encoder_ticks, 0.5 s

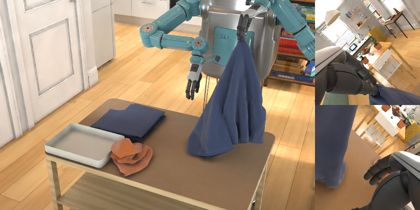R joints 70 31 -86 120 32 -91 86, 436 -79 1003, 0 0 -100, 100 0 0, 60, tips 15 9 124, 21 84 125, 4 84 126. L joints 80 30 -37 119 47 -103 43, 501 131 1322, 35 -9 -93, -90 24 -36, 0, tips 15 -44 126, 22 -58 126, 4 -54 126. Torso joints 403. Base. Camera 2005 471 1829, -80 -37 -47, -42 91 0
2847,2403,1068,3413,2409,1018,3030,60,15,9,124,21,84,125,4,84,126,2958,2388,1630,3397,2580,881,2537,0,15,-44,126,22,-58,126,4,-54,126,403,0,0,2048

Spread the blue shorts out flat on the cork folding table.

2848,2403,1069,3415,2411,1016,3030,60,15,9,124,21,85,125,4,84,125,3041,2368,1646,3347,2596,872,2519,0,16,-61,120,21,-47,122,4,-48,123,401,0,0,2048
